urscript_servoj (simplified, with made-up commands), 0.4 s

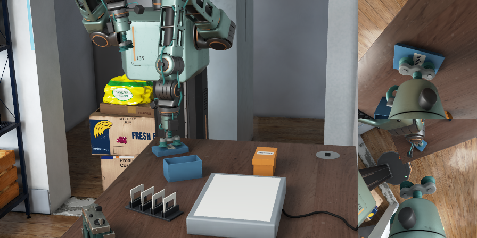R joints 142 3 66 92 52 -52 98, 457 46 1070, -2 15 -99, 100 4 -2, 40. L joints 128 -9 1 115 -5 -12 51, 475 196 756, 1 0 -100, -67 74 -1, 0. Torso joints 572. Camera 2211 938 1386, -89 -36 -28, -37 93 -3
right: servoj([2.4800, 0.0450, 1.1479, 1.6109, 0.9092, -0.9031, 1.7146])
right: rq_move(0)
left: servoj([2.2366, -0.1646, 0.0134, 2.0090, -0.0893, -0.2051, 0.8954])
left: rq_move(255)
set_torso([0.572])

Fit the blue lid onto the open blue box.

right: servoj([2.4778, 0.0422, 1.1443, 1.6046, 0.9087, -0.9060, 1.7107])
left: servoj([2.1985, -0.1648, 0.0120, 1.9875, -0.0861, -0.1981, 0.8935])
